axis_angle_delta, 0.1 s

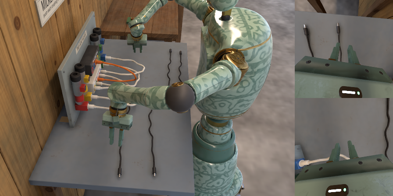R 463 -341 110, 0 -37 -93, -100 -1 1, 25. L 495 392 108, 7 35 -93, 98 -20 0, 25. Base. Camera 339 1166 983, 3 -77 -64, -100 -5 1

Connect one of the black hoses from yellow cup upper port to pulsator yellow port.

right position: -0.1 -0.1 -3.2; rotation: 0.03 -0.11 -0.99 1.2
left position: -1.0 4.0 -3.3; rotation: -0.03 -0.01 1.00 6.7
base: 0.0 0.0 0.0
